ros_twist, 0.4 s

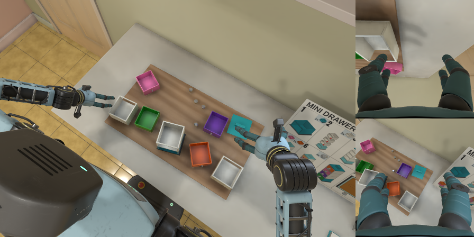R 452 -278 1192, 56 32 -77, 50 -86 1, 112, tips 19 -66 131, 19 66 131, -19 66 131, -19 -66 131. L 366 374 950, 53 3 -85, -7 100 -1, 109, tips 18 63 131, 19 -62 131, -19 -63 131, -19 62 131. Base. Camera 150 -169 1855, 31 19 -93, 51 -86 0

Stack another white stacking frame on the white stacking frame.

right_twist: {linear: {x: -0.002, y: -0.018, z: -0.004}, angular: {x: 0.01, y: 0.00, z: 0.00}}
right_gripper: {position: 0.112}
right_thumb: {thumb_x: 0.000, thumb_y: 0.000, thumb_z: 0.000}
right_index: {index_x: 0.000, index_y: 0.000, index_z: 0.000}
right_middle: {middle_x: 0.000, middle_y: 0.000, middle_z: 0.000}
right_ring: {ring_x: 0.000, ring_y: 0.000, ring_z: 0.000}
left_twist: {linear: {x: -0.001, y: -0.013, z: 0.006}, angular: {x: 0.03, y: -0.01, z: 0.00}}
left_gripper: {position: 0.109}
left_thumb: {thumb_x: 0.000, thumb_y: 0.000, thumb_z: 0.000}
left_index: {index_x: 0.000, index_y: 0.000, index_z: 0.000}
left_middle: {middle_x: 0.000, middle_y: 0.000, middle_z: 0.000}
left_ring: {ring_x: 0.000, ring_y: 0.000, ring_z: 0.000}
cmd_vel: {linear: {x: -0.019, y: -0.199}, angular: {z: 0.003}}
